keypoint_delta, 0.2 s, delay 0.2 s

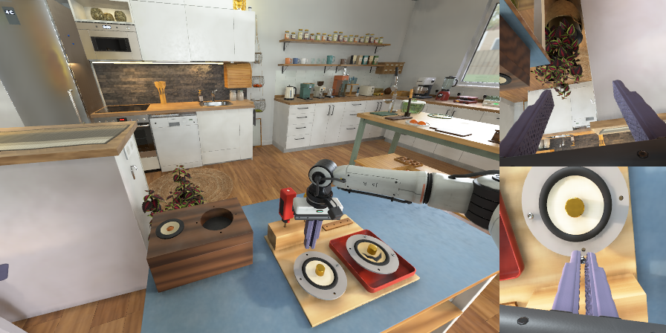R 193 503 450, 0 100 0, -100 0 0, 7. L -446 292 189, -20 64 74, -97 0 -26, 80. Base. Camera 598, 0 45 89, 100 0 0

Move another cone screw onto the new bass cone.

R499533498493500501507500501 L500500500 B500500500
